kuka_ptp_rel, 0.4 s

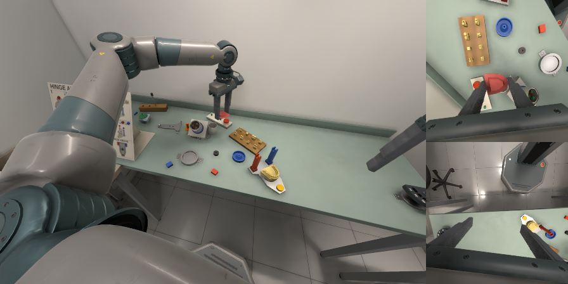R joints 149 51 -129 125 -56 81 -121, 440 -282 299, 0 0 -100, 0 100 0, 128. L joints 104 38 -104 90 -79 85 -59, 665 240 149, 0 0 -100, -94 33 0, 57. Torso joints 658. Base. Head 25 47. Camera 128 34 563, 62 29 -73, 43 -90 0

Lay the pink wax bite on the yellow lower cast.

R: PTP_REL {A1 0.01, A2 -0.01, A3 0.02, A4 -0.06, A5 0.04, A6 0.04, A7 -0.04}
L: PTP_REL {A1 2.65, A2 -7.20, A3 0.25, A4 5.53, A5 2.82, A6 -1.30, A7 32.73}
L: GRIP(53.6)
